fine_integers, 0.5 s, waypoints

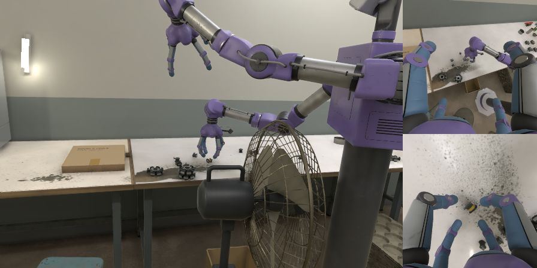R 626 -515 816, 0 0 -100, 73 68 0, 76, tips 0 -52 179, 45 0 179, 0 44 179, -44 0 179. L 696 -171 1350, -9 -70 -71, -53 -57 63, 195, tips 0 110 179, 110 0 179, 0 -110 179, -110 0 179. Camera 418 1075 1342, 16 -96 -25, -98 -18 5
62580,-51473,81612,-12474,-28810,-9,7568,0,-5155,17923,4523,46,17901,-1,4373,17878,-4372,-1,17879,69649,-17136,135006,22602,-6892,1673,19540,0,10975,17883,10983,0,17879,0,-10981,17880,-10983,0,17879

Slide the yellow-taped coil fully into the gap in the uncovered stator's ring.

62672,-51272,78181,-12339,-28876,-21,3181,0,-2633,17931,2196,46,17923,-1,2149,17903,-2149,-1,17904,69655,-17153,134995,22601,-6893,1669,19540,0,10979,17881,10987,0,17877,0,-10987,17877,-10987,0,17877
